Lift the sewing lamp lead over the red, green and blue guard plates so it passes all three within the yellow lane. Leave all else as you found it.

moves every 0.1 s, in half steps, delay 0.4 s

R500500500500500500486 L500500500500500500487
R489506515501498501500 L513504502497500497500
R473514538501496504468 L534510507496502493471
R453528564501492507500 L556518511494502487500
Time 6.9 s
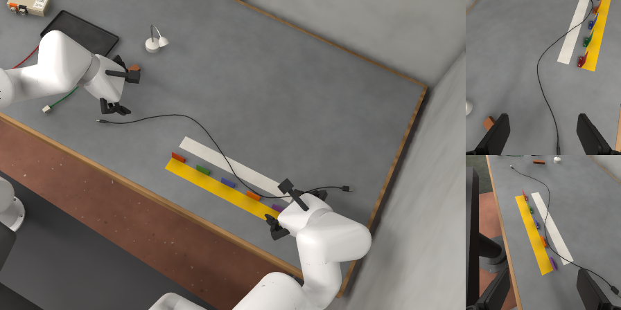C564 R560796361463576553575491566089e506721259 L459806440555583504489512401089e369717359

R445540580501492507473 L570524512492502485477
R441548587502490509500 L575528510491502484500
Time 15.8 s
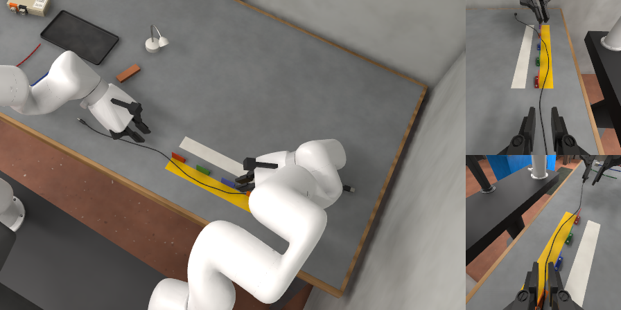C564 R537814383427568497496499600020e525722310 L467814417566568467455500411030e373716367

hold
hold
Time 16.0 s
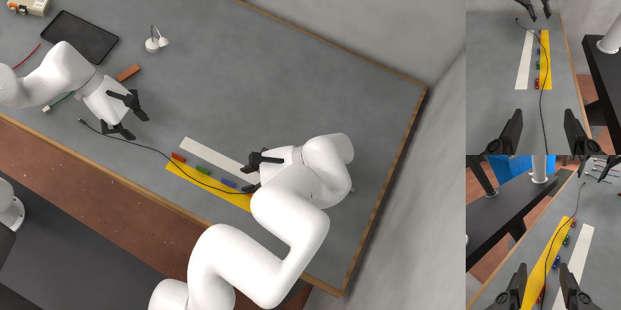C564 R540807383427568498496499600057e525721308 L465807419566568467455501411068e370716362

hold
hold
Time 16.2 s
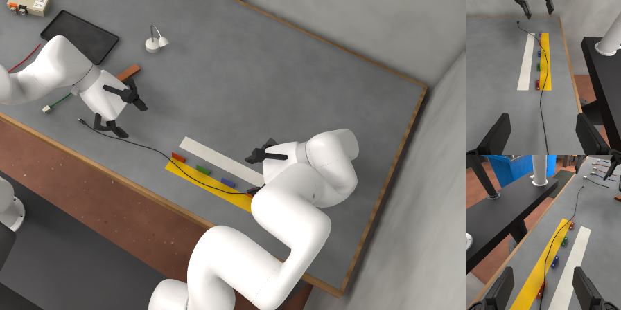C564 R541803383427568497495499600087e525721308 L464803419566568467455501411089e368717360

hold
hold
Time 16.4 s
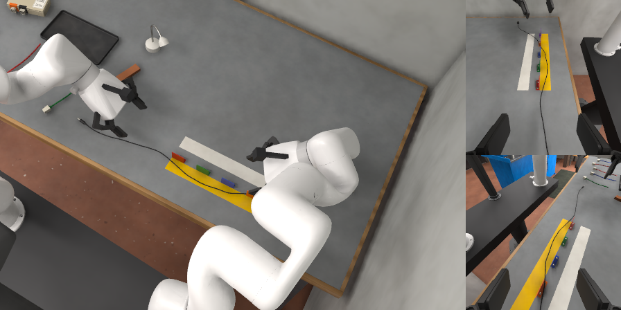C564 R541802383427568497495500600089e525721308 L464803419566568467455500411089e368717360

hold
hold
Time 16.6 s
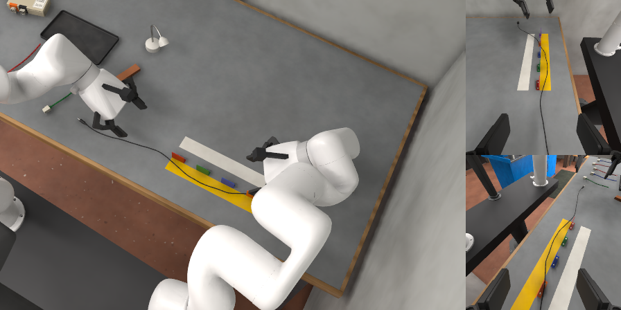C564 R541802383427568497495500600089e525721308 L464803419566568467455500411089e368717360

hold
hold
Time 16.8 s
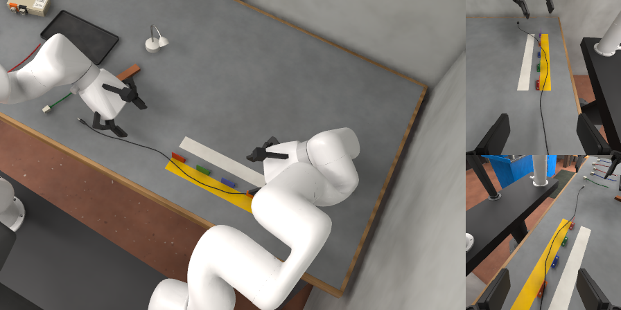C564 R541802383427568497495500600089e525721308 L464803419566568467455500411089e368717360

hold
hold
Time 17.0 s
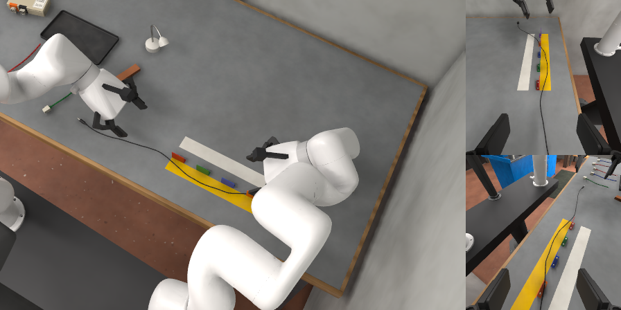C564 R541803383427568497495500600089e525721308 L464803419566568467455500411089e368717360

hold
hold
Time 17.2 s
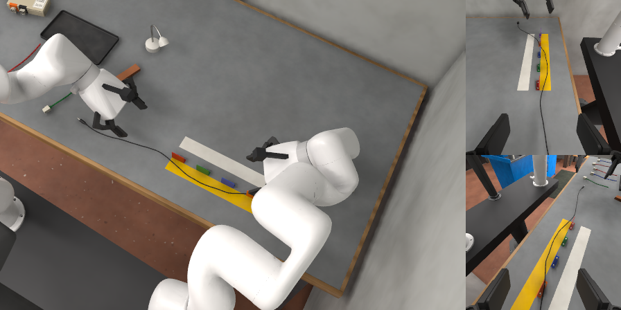C564 R541803383427568497495500600089e525721308 L464803419566568467455500411089e368717360

hold
hold
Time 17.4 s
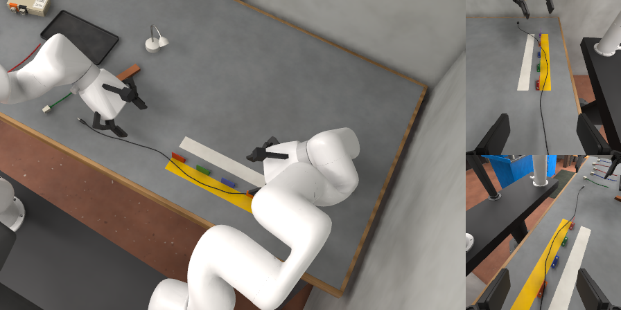C564 R541803383427568497495500600089e525721308 L464803419566568467455500411089e368717360

hold
hold
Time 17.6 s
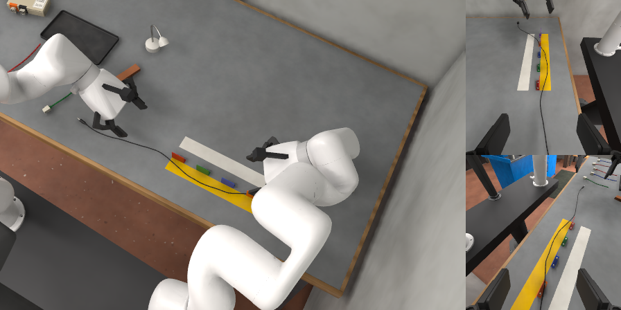C564 R541803383427568497495500600089e525721308 L464803419566568467455500411089e368717360

done
